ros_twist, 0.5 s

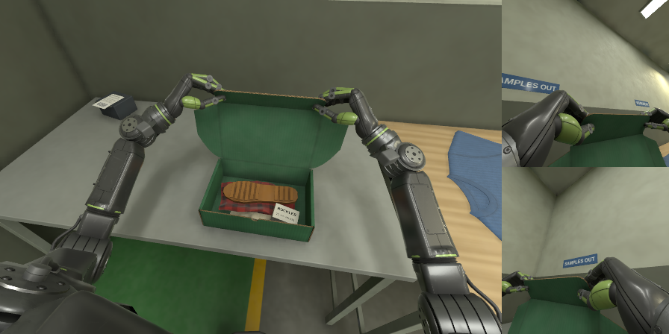R 608 49 317, 18 96 -21, 49 10 87, 0, tips 17 42 123, 21 55 127, 5 51 125, -12 47 120, -27 49 110. L 559 288 325, 56 -80 -22, -49 -11 -87, 0, tips 18 -38 124, 22 -51 126, 4 -47 123, -11 -44 120, -28 -49 110. Base. Head 21 46. Camera 97 30 597, 65 25 -72, 36 -93 0

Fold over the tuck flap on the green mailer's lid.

right_twist: {linear: {x: -0.006, y: -0.002, z: -0.039}, angular: {x: 0.14, y: -0.69, z: 0.01}}
right_gripper: {position: 0.000}
right_thumb: {thumb_x: 0.000, thumb_y: 0.000, thumb_z: 0.000}
right_index: {index_x: 0.000, index_y: 0.000, index_z: 0.000}
right_middle: {middle_x: 0.000, middle_y: 0.000, middle_z: 0.000}
right_ring: {ring_x: 0.000, ring_y: 0.000, ring_z: 0.000}
right_little: {little_x: 0.000, little_y: 0.000, little_z: 0.000}
left_twist: {linear: {x: -0.010, y: -0.002, z: -0.037}, angular: {x: 0.15, y: -0.69, z: -0.01}}
left_gripper: {position: 0.000}
left_thumb: {thumb_x: -0.004, thumb_y: 0.001, thumb_z: 0.000}
left_index: {index_x: 0.000, index_y: 0.000, index_z: 0.000}
left_middle: {middle_x: 0.000, middle_y: 0.000, middle_z: 0.000}
left_ring: {ring_x: 0.000, ring_y: 0.000, ring_z: 0.000}
left_little: {little_x: 0.000, little_y: 0.000, little_z: 0.000}
cmd_vel: {linear: {x: 0.000, y: 0.000}, angular: {z: 0.000}}
head: {pan: 0.00, tilt: 0.00}
